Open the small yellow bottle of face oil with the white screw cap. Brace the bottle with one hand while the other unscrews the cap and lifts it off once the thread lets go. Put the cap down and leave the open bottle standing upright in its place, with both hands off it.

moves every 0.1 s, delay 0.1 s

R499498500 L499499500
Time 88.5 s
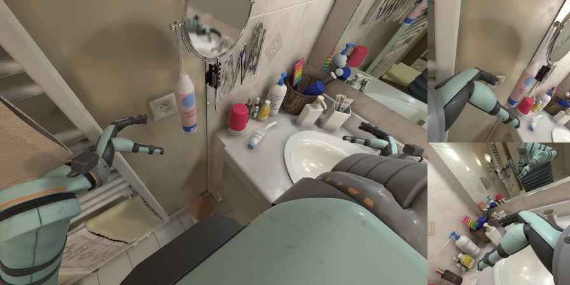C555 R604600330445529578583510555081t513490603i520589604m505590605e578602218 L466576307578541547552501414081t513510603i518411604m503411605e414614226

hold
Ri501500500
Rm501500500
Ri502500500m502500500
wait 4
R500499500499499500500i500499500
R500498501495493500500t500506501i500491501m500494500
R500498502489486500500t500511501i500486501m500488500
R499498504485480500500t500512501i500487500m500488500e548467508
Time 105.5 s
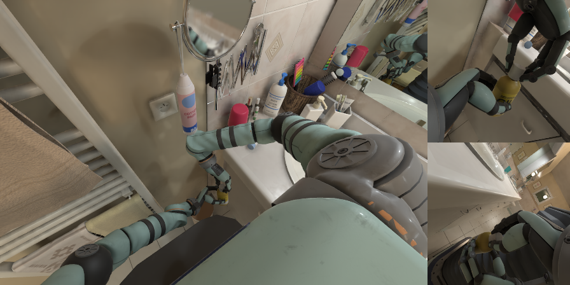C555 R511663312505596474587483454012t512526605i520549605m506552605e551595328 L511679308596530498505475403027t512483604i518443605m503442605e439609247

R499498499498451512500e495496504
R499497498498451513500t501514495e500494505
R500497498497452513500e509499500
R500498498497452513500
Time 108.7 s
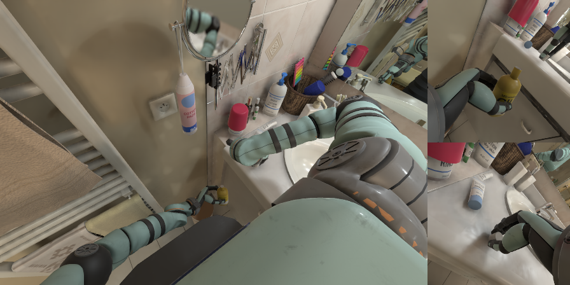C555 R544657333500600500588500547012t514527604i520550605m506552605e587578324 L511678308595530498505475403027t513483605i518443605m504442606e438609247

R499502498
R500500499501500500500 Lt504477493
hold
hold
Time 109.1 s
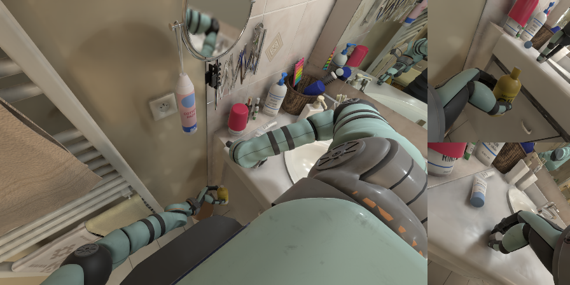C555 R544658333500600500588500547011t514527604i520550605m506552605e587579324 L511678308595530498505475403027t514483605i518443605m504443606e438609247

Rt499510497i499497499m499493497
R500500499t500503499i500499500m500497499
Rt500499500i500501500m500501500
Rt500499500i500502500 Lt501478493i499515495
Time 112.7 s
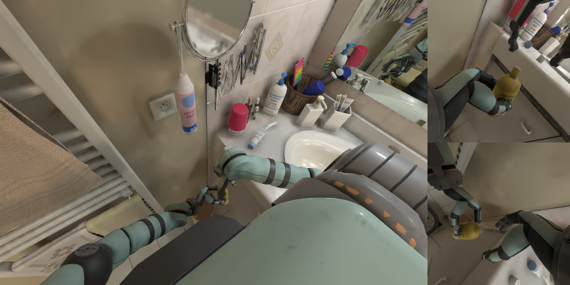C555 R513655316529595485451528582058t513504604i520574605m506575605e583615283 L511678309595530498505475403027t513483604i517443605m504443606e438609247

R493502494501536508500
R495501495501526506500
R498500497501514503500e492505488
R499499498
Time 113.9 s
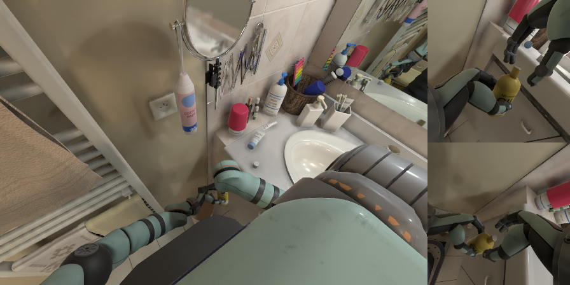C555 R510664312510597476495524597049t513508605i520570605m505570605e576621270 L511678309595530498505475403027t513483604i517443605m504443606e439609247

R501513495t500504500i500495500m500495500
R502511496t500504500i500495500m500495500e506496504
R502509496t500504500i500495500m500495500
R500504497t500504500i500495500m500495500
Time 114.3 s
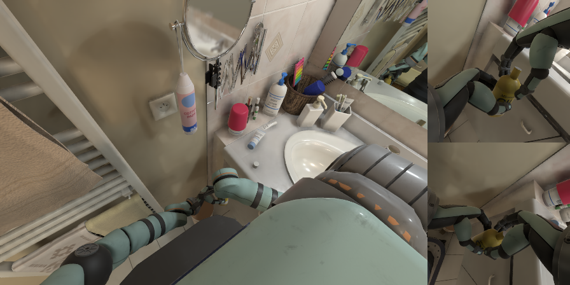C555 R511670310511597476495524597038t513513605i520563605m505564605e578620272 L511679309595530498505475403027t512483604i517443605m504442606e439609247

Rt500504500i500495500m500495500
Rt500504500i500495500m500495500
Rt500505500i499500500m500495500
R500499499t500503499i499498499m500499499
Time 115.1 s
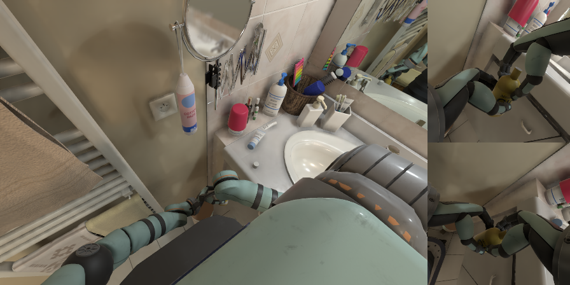C555 R511671310511597476495524597028t513518604i520559605m506558605e578620272 L511679309595530498505475403027t512483605i518443605m504443605e439609247

Ri499491498
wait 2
Lt501488498i500507499m500504499
Lt500499500i500500501m500501500
Lt500501500i500499500m500499500
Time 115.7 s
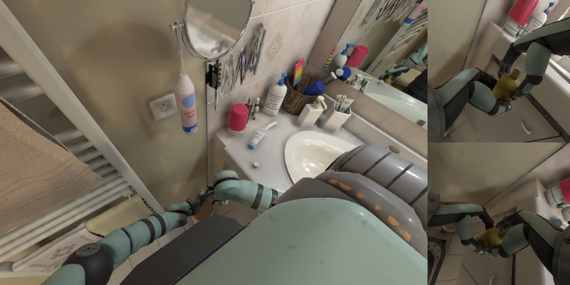C555 R511671310511597476495524597028t513518604i520558605m505558605e578620272 L511679309595530498505475403028t512483605i518443606m503442606e439609247

Lt500501500i500499500m500498500
Lt500501499i500498499m500498499
Lt500502500i500497500m500497500
Lt501507500i500491500m500492500
Lt501508500i500489500m500490500
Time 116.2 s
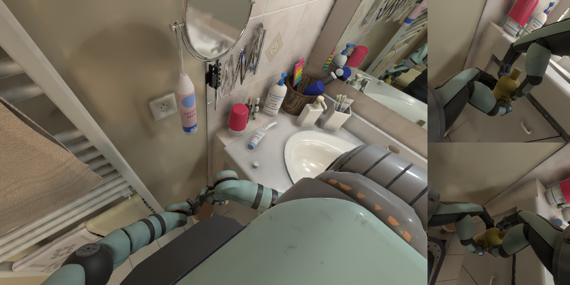C555 R511672310511597476495524597028t513518604i520558605m505558605e578620272 L511679309595530498505475403035t512487604i518439606m503439606e439609247

Lt501505500
hold
hold
hold
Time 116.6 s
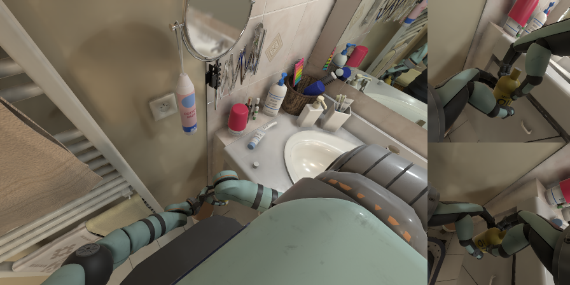C555 R511671310511597476495524597028t513518604i520558605m505558605e578620272 L511679309595530498505475403051t513493605i518429606m503430605e439609247

L497498499t500499500
L491496499
R499490501 L486494499e482502495
R498477505500499501500 L483493499e480501494
R500466511501495503500 L481493499e480498497
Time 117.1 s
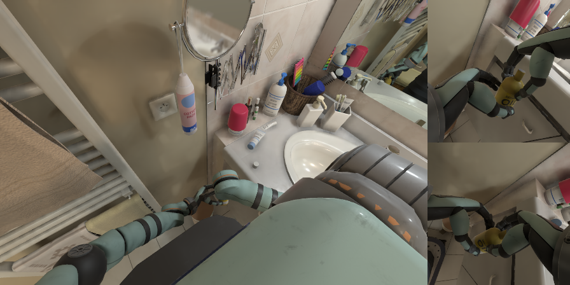C555 R511669311511597476495524597028t513518604i520558605m505558605e577620271 L507677309595530498505475403050t513492605i518429606m503430605e432609246

R504459518501491505500 L482493499e482495500
R508457523501488506500 L485493500
R511458526502486506500t500516497 L488494500
R514460528503487506500e527476528 L492496499
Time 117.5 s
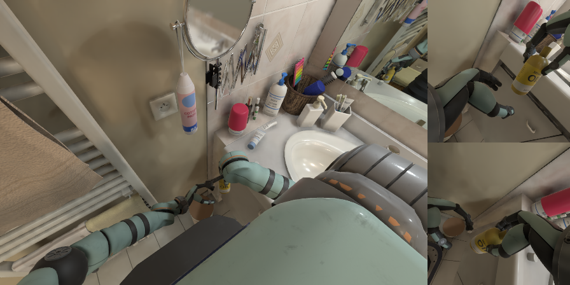C555 R513651320506598479479522595028t513517604i520558605m505558605e585615280 L500675309595530498505475403050t513492605i518429606m503430605e425607246

R517462529503489505500
R520465530504490503500 L499498499
R524469531504491502500
R527473532504491502500
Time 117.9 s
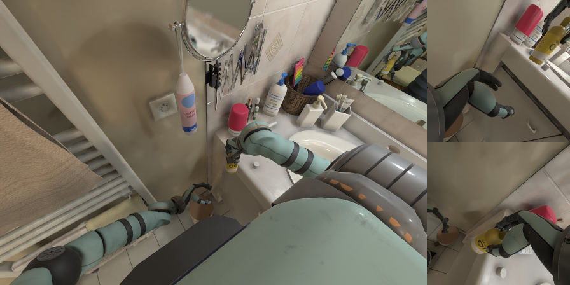C555 R521636334503599485461515591028t511517604i520558605m505558605e597602290 L498674309595530498505475403050t513492605i518429606m503430605e424607246

R530478533504491502500
R532482533504492502500e519478498
R534485532504492501500e515483495
R536489532504492501500e512486495
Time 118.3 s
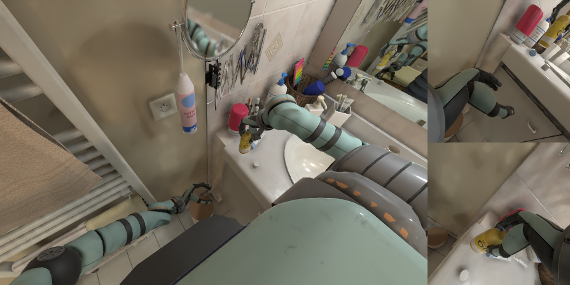C555 R535627349501600490449509585028t511517604i520558605m505558605e606591290 L498674309595530498505475403050t513492605i518429606m503430605e424607245

R538492532504493501500e508489496
R539497531504495500500e505494496
R539501529504499500500e502499497
R538506529504505500500t503516496e498504499
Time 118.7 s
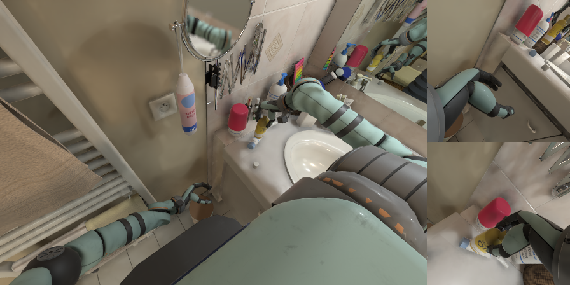C555 R552625364500600496441504581028t511517604i520558605m505558605e608588289 L498674309595530498505475403050t513492605i518429606m503430605e424607246

R535511530504510499500e494508503
R525514534503510499500e488510512
R510517538502506499500e481512524
R499517538501503499500e477511530
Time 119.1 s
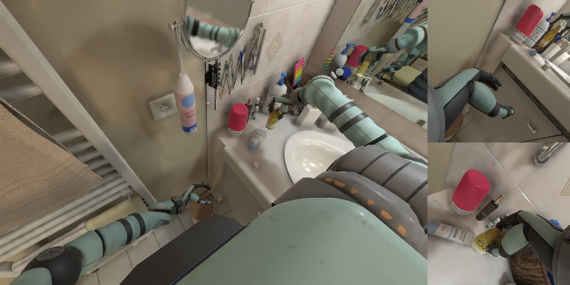C555 R565631380499600500451500587028t512517604i520558605m505558605e603591294 L498674309595530498505475403050t513492605i518429606m503430605e424607246

R493515534
R491513527
R492513518
R494512510
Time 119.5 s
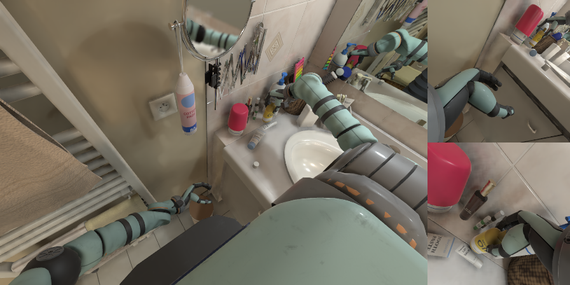C555 R563638394500600500453500588028t512517604i520558605m505558605e595594304 L498674308595530498505475403050t513492605i518429606m503430605e424607245

R496509505
R497507502
R498505500
R499502499
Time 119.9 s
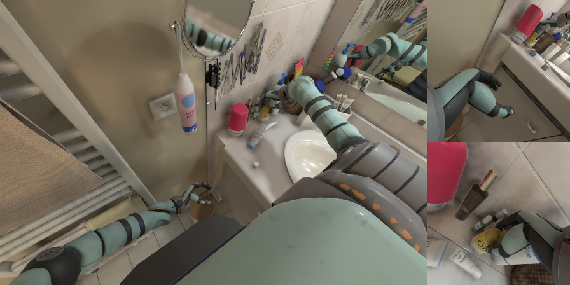C555 R562643397500600500453500588028t512517604i520558605m505558605e592596306 L498674308595530498505475403050t513492605i518429606m503430605e424607245

hold
hold
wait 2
R500498499
hold
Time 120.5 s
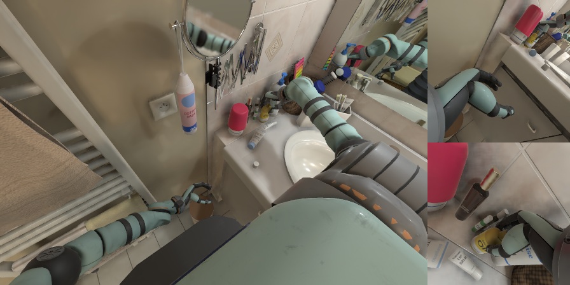C555 R562643397500600501453499588028t512517604i520558605m505557605e592596307 L498674309595530498505475403050t513492605i518429606m503430605e424607246

hold
hold
R500498498
hold
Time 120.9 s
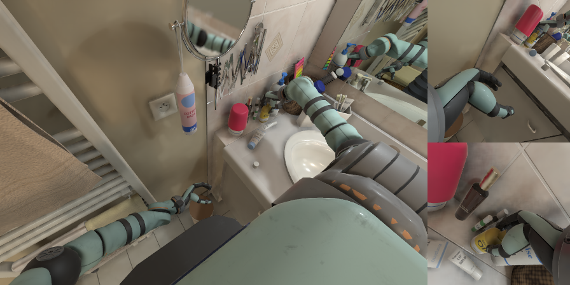C555 R562643397500600500453500588028t512517604i520558605m505557605e592596306 L498674309595530498505475403050t513492605i518429606m503430605e424607245

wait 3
Rt500508498i500496499m500497499
Rt501500500i500499500m500499500
Rt500499500i500501500m500501500
Rt500499500i500502500m500502500
Rt500499500i500503500m500503500
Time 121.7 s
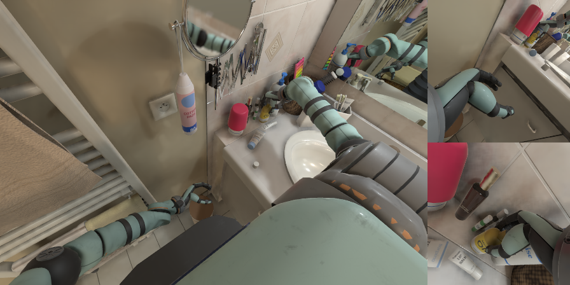C555 R562643397500600500453500588031t513515604i520559605m505558605e592596306 L498674309595530498505475403050t513492605i518429606m503430605e424607245

Rt500498500i500503500m500503500
Rt500496500i500505500m500506500
Rt500498500
Ri500503500
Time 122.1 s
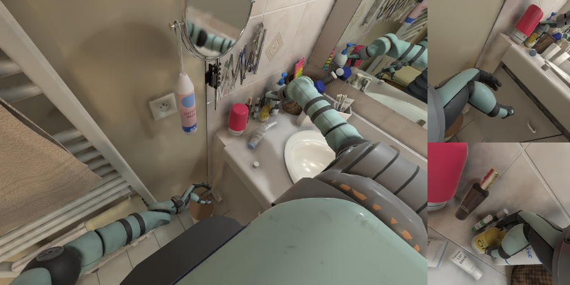C555 R562643397500600500453500588039t512512604i520564605m505564605e592596306 L498674309595530498505475403050t513492605i518429606m503430605e424607245

hold
R499492499m501501500
R499482499
R502472495501500498500
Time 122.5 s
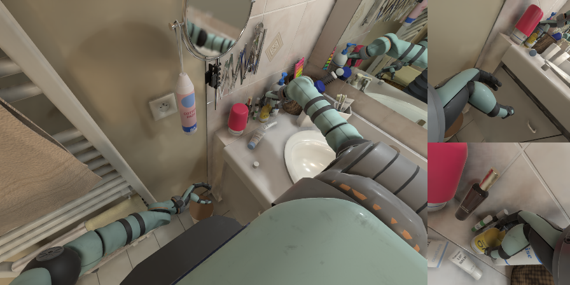C555 R562641397500600500452500588041t512512604i520566605m505566605e593594306 L498674308595530498505475403050t513492605i518429606m503430605e424607245

R506465487504500494500
R510467480507500491500
R514477474509500488500
R516485471509500486500e519498471
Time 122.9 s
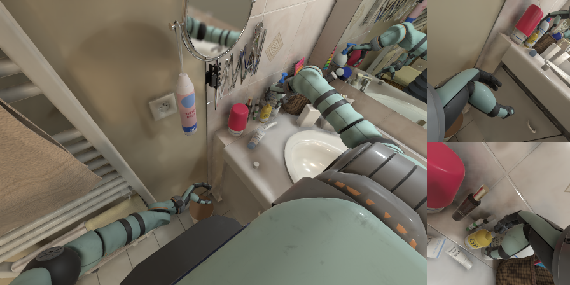C555 R566628391511599508453498588041t512512604i520566605m506566605e603589298 L498674308595530497505475403050t513492605i518429606m503430605e424607245

R516488471509500485500
R513490475509500487500
R510492480507500489500
R507494487504500493500
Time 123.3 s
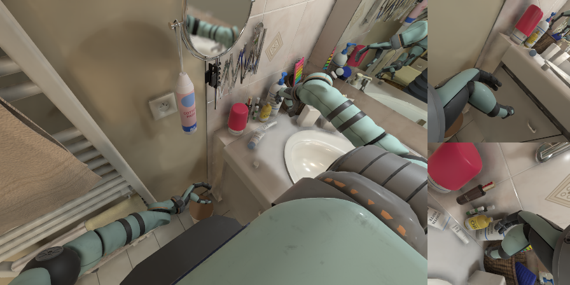C555 R573623380531593522452495587041t512512604i520566605m506566605e608589287 L498674309595530498505475403050t513492605i518429606m503430605e424607246

R503497494
R501498498500500499500
hold
hold
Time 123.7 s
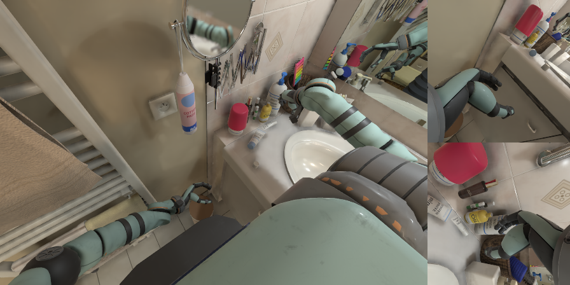C555 R574622378535591524452495587041t512512604i520566605m506566605e609589285 L498674309595530498505475403050t513492605i518429606m503430605e424607245

hold
hold
hold
hold
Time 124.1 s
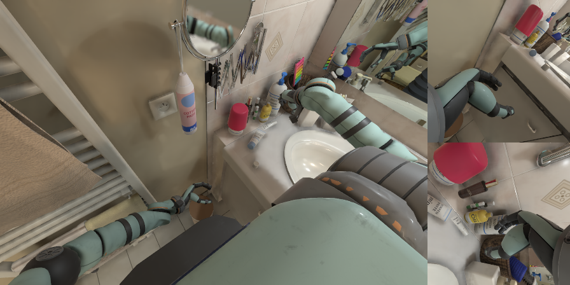C555 R574622378535591524452496587041t512512604i520566605m506566605e609589286 L498674309595530498505475403050t513492605i518429606m503430605e424607245

hold
hold
hold
hold
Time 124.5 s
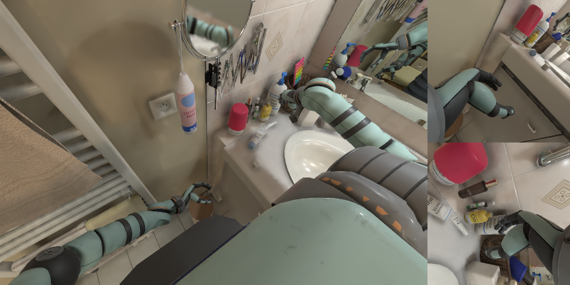C555 R574622378535591524452496587041t512512604i520566605m506566605e609589286 L498674309595530498505475403050t513492605i518429606m503430605e424607245

done
